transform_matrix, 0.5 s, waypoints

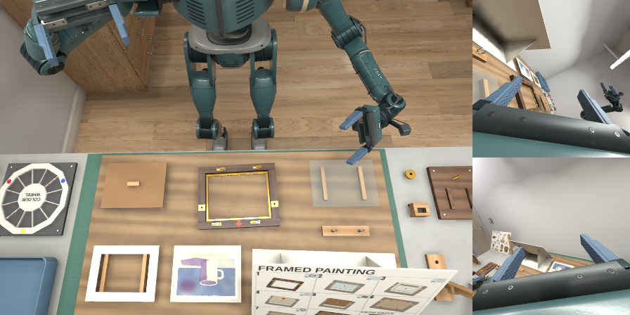R 406 -195 552, 90 43 -7, 43 -89 11, 110. L 434 347 182, 66 -74 16, -55 -32 78, 110. Base. Camera 746 76 923, -35 -5 -94, -1 100 -5
right matrix: 0.014 0.432 0.902 0.406 0.132 -0.895 0.427 -0.195 0.991 0.113 -0.070 0.552; gripper: 0.110
left matrix: 0.520 -0.545 0.658 0.434 0.598 -0.318 -0.736 0.347 0.610 0.776 0.161 0.182; gripper: 0.110
base: 0.000 0.000 0.000

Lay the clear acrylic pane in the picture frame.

right matrix: 0.014 0.432 0.902 0.406 0.132 -0.895 0.426 -0.196 0.991 0.113 -0.070 0.552
left matrix: 0.537 -0.039 0.843 0.425 0.827 -0.176 -0.534 0.361 0.169 0.984 -0.062 0.135
